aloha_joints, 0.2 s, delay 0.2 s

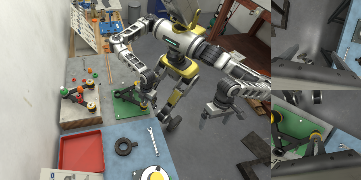R joints 87 -1 -92 84 -92 87 -103, 388 90 100, 0 0 -100, -15 99 0, 12. L joints 133 98 -113 129 -98 109 -92, 303 434 208, 13 22 -97, 87 -50 0, 110. Torso joints 324. Base. Camera 793 411 836, -45 -44 -78, -73 68 3
[2.319, 1.716, -1.975, 2.247, -1.706, 1.898, -1.607, 1.00, 1.523, -0.023, -1.612, 1.466, -1.610, 1.523, -1.800, 0.11, 0.324, 0.000, 0.000, 0.000]

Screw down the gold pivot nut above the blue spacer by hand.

[2.324, 1.712, -1.969, 2.244, -1.699, 1.906, -1.608, 1.00, 1.516, -0.026, -1.595, 1.466, -1.622, 1.545, -0.927, 0.00, 0.321, 0.000, 0.000, 0.000]
